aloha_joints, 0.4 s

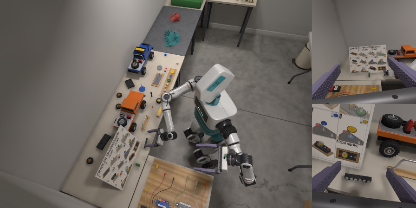R joints 90 -5 -111 79 -135 96 120, 593 -25 895, 71 -42 -57, -50 -86 0, 120. L joints 14 76 59 117 -68 87 6, 364 366 1307, 82 -48 -30, -50 -86 1, 128. Torso joints 328. Base. Camera 634 659 2441, -12 -54 -84, -95 32 -7
[0.237, 1.329, 1.031, 2.035, -1.190, 1.524, 0.105, 1.00, 1.569, -0.087, -1.933, 1.380, -2.364, 1.683, 2.096, 0.94, 0.328, 0.000, 0.000, 0.000]

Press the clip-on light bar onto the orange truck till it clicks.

[0.237, 1.326, 1.031, 2.036, -1.190, 1.524, 0.104, 1.00, 1.532, -0.141, -1.946, 1.274, -2.369, 1.649, 2.091, 0.94, 0.329, 0.000, 0.000, 0.000]
